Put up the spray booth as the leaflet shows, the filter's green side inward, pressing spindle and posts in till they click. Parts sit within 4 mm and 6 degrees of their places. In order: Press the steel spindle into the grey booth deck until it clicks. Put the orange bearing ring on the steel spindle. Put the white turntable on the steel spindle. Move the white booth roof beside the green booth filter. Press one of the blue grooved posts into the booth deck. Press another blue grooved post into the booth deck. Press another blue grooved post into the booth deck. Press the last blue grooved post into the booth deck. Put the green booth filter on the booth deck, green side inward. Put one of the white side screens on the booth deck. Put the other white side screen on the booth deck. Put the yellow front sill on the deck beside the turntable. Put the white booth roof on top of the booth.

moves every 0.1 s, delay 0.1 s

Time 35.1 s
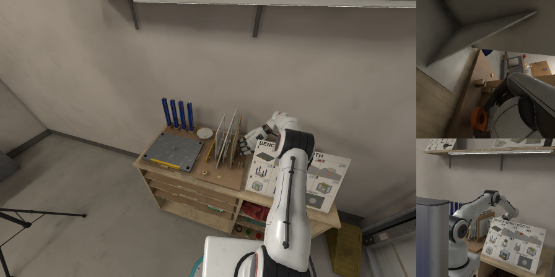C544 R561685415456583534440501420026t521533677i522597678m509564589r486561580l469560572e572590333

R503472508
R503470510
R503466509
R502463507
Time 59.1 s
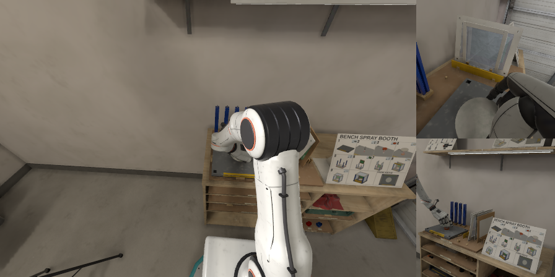C544 R555678403504590543600499494079t522498677i521633678m509564589r486561579l469559572e533548304

R500504499
R500504499
R501504498
R501504498
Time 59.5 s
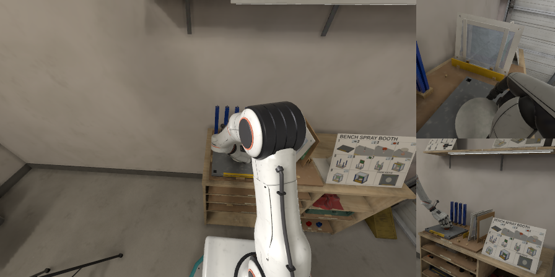C544 R555680403504590543600499494079t522498677i521633678m509564589r486561579l469559572e532549305

R501503498
R500502499
R500503499
R501499499
hold
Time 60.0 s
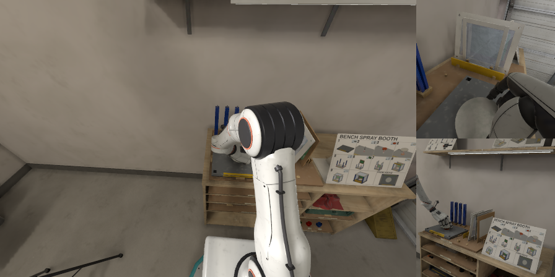C544 R555682403504590543600499494079t522498677i521633678m509564589r486561579l469559572e532550306

hold
R500499499
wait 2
Rt500511501i500488501
Rt500504501i500495501
Rt500499500i500501500
Rt500499500i500501500
Rt500499500i500502500
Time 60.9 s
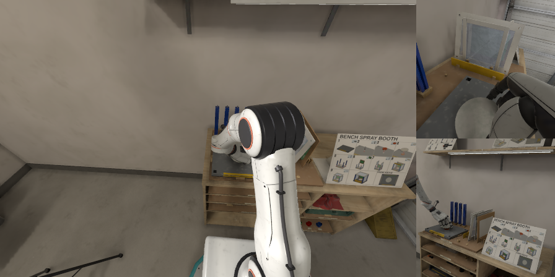C544 R555681403504590543600499494082t522496677i521635678m509564589r486561579l469559572e532550306

Rt500498500i500502500
Rt500495500i500506500m500499502r500499501l500499501
Rt499491499i500509499m500499507r500498506l500498505
Rt499494499m500497511r500498505
Rm500498511r500498509l501498508
Ri500501500m500500508r500500505l501500505
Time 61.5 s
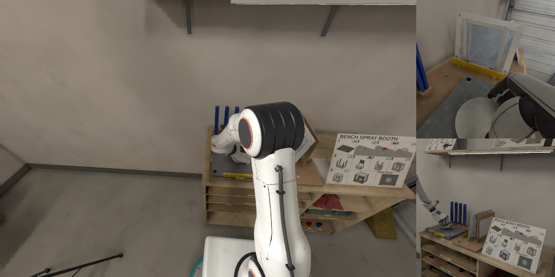C544 R555681403504590543600499494094t521487676i521645677m509562598r486559585l469557577e532550306

Rm499501505r500501505l500501504
Rr500500503l500500502
hold
Rr500499502l501499501
R501498499r500499502l501499501
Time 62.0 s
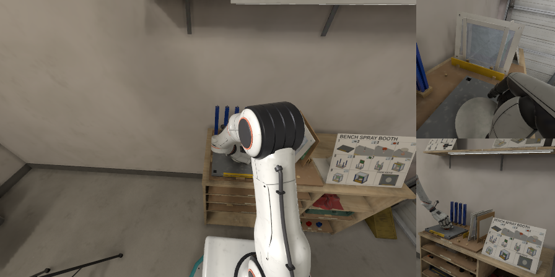C544 R555681403504590543600499494095t521487676i521646677m508562605r486558592l469556583e532550306

R501496499l501499501
Rl501500501
R500498499
hold
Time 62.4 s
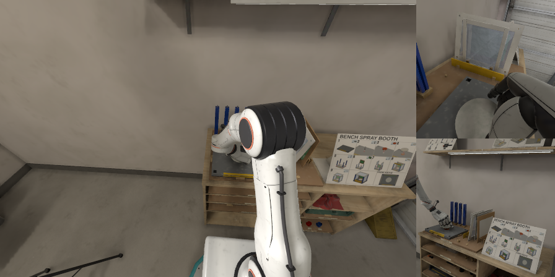C544 R555680403504590543600499494095t521487676i521646677m508562605r486557594l470556584e533549305

hold
R501496499
R501492499
R503487499
R506482500500501500500
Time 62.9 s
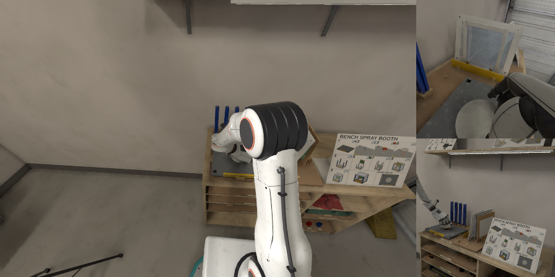C544 R555678403504590543600499494095t521487676i521646677m508562605r486557594l470556584e533549304

R511476502
R515471504501501501500t500506501i500497501
R521467504501501502500t500511501i500492501
R526464505501501502500t500514501i500488501
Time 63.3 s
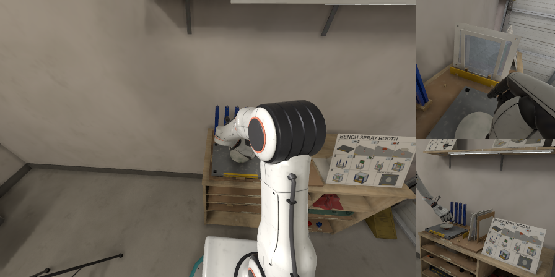C544 R560668404504590544600500493090t522491677i521643678m508562605r486557594l470556584e536545299

R530463507501502502500t500511500i500489500
R534462508501502502500t500510499i500490499
R535463508501502502500t500510499i500490499
R535463507502502502500t500511500i500489500
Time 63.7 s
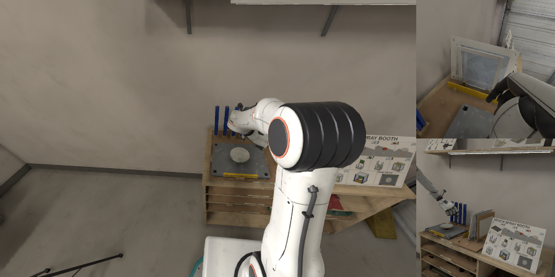C544 R574652407501590544599503490066t522507677i521627678m508562605r486557594l470556584e541541292

R535463508502502501500t500512500i500487500
R536463508501503501500t500511500i500487500
R537465508501503502500t500510500i500488500
R538470508502502502500t500509500i500488500
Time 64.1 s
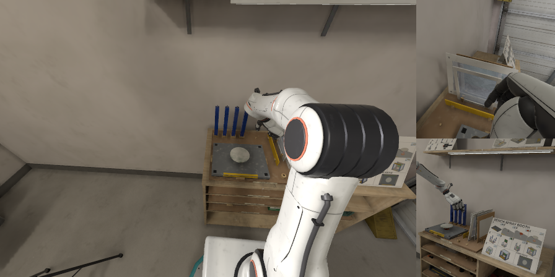C544 R589636411500589546599506487044t522521676i521611678m508562605r486557594l470556584e546539287

R541476509502502501500t500509500i500488500
R542481509502502501500t500509500i500488500
R545486510502502502500t500510500i500488500
R546491510502502502500t500510500i501488500
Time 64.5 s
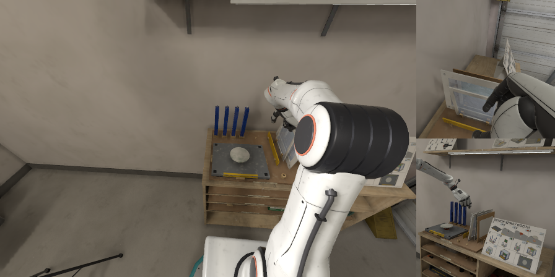C544 R607626415498588547598510485025t522533677i522597678m508562605r486557594l470556584e551539288

R549496510502503502500t500510500i500494500
R550498510502503501500t500510500i500494500
R547499510502502501500t500502499i500495499
R541499509502502501500t499500500i500497500
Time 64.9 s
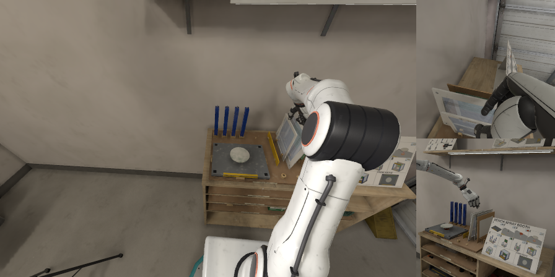C544 R628624419497587549597514482008t522545677i522587678m508562605r486557594l470556584e558544295

R533499507t500499500
R526499505501501500500t500506499i500495499m500500499r500500499l500500499
R518499503501501500500t500501500i500501500m500500501r500499500l500500501
R511499502t500501500i500499500l500500501
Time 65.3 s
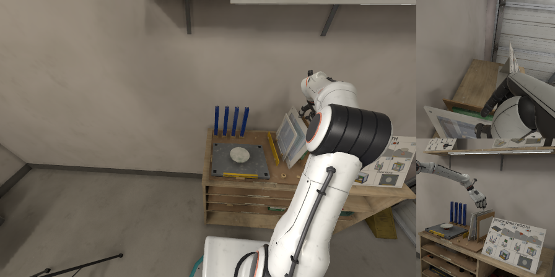C544 R642624422496587549597516480004t522547676i523582678m508562605r486557593l470556584e565549301

R504499500501501499500t500500501i500503501r500500501
hold
hold
hold
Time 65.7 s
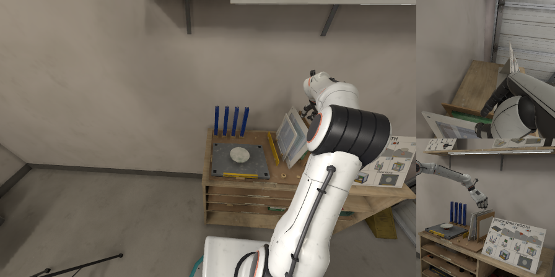C544 R644624423497586550597516480005t522547677i523584678m508562606r486557594l470556585e567550302

R500499499
hold
R500500499
R499502500
R498506501
R498511502
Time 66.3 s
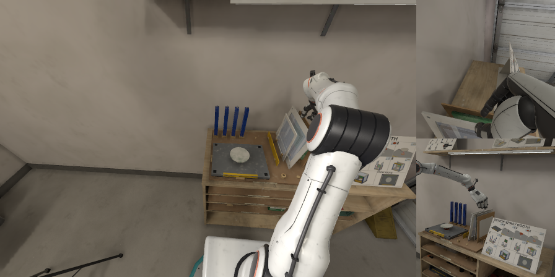C544 R644625423497586550597515480005t522547677i523584679m508562606r486557594l470556585e567550302

R498514503
R498515502
R498513501
R498510500
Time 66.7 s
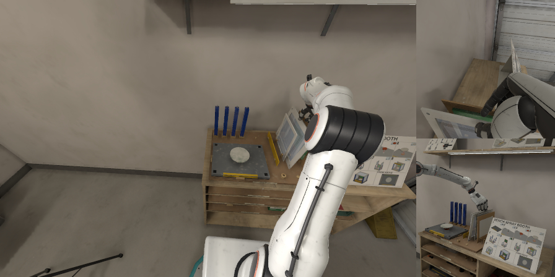C544 R644631424497586550597515480005t522547677i523584679m508562606r486557594l470556585e567552304

R498507499
R498505499500499500500
hold
R499501499
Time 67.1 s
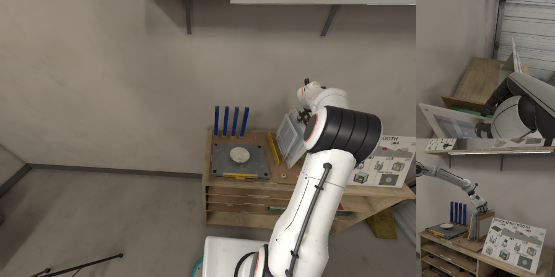C544 R643635425496586550597515480005t522547677i523585679m508562606r486557594l470556585e567552305

Rt500504500i500496500
Rt500506500i500494500
Ri500493500
Rt500505500i501493500
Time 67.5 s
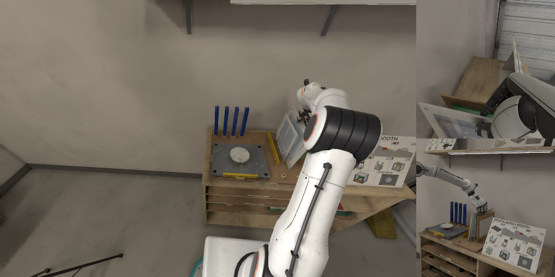C544 R643635425496586550597515480000t522551677i523581679m508562606r486557594l470556585e567552305

Rt500504499i501495498m500500499r500500499l500500499
R500499499t501515495i503485494m500500496r500500497l500500497
Rt503528489i505474488m500499495r500500496l501500496
Rt504537483i506467483m500500495r500500496l501501496
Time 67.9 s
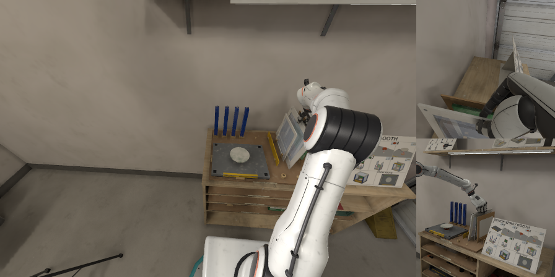C544 R643635425496586550597515480000t521553677i524576678m508562604r486557593l470556584e567552305

Rm501500495r500500496l501501496
Ri500467483m501500496r500500496l501501497
Rt505535484m500500496r500501496l500501497
Rt506535484m500500496r500501496l500501497
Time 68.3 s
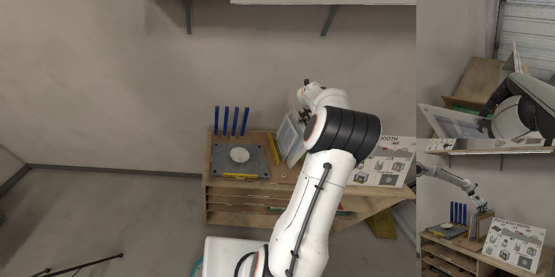C544 R643635425496586550597515480000t520555676i525575677m509562598r486557587l470557579e568552305

R497499498m500500496r499501496l500501497
R495497499500500498500t506529488i504473488m500500496r499501496l500501497
R492495499499500497500t506524491i503479491m500500496r499501496l500501497
R490492499499500496500t505517494i502485494m500501496r500501497l500501497
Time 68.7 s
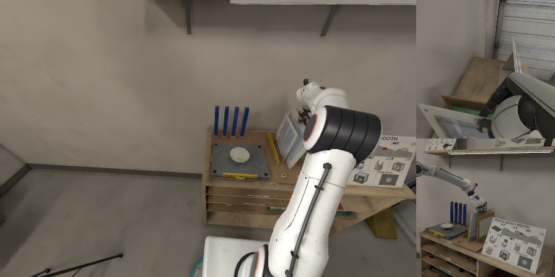C544 R642635425497586550597515480000t520555676i525575678m509562593r486558583l470558575e567552305

R489486499500500496500t505516495i502486495r500502498
R489481500500500496500m500502499
R490475500500500496500t506520493i502482493r499502499
R491469500500500496500t506524491i503478491
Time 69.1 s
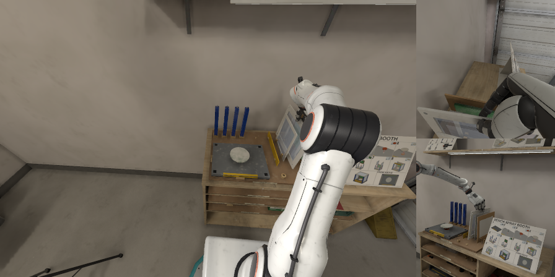C544 R638630425503587550598508480000t521555676i525576678m509563589r486560579l469560572e563550303

R493462500500500497500t507528489i504475489
R497458499t507531487i504472487r500501500
R500453499t508534485i506469485
R500451500t509536484i507467484
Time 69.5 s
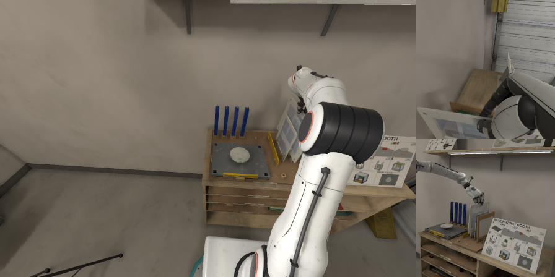C544 R636615425507587550598504479000t520555676i523575678m509564589r485561579l469560572e561547300

R500449500
R500448500
R501450498
R503452497
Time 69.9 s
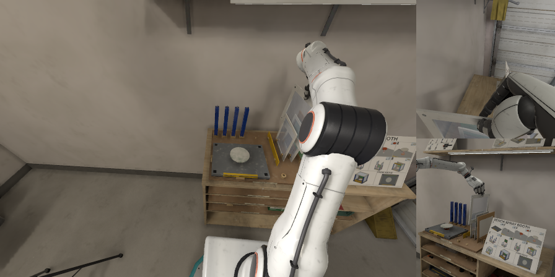C544 R636593425507587549598504479000t520555676i523575678m509564589r486561579l469560572e560547300

R508459492500499500500
R514466487
R519474481500500501500
R523480476
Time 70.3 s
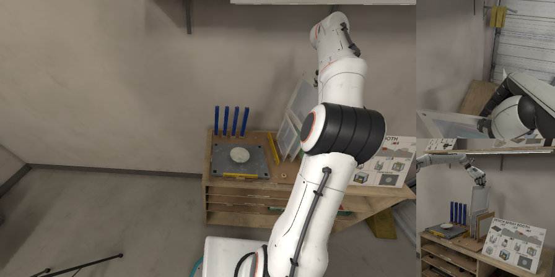C544 R639576422506587549598504480000t520555676i523575678m509564589r486561579l469560572e562548301

R529488470501500501500
R533495468501500502500
R531503471t511536484i507468484
R528510477500500501500
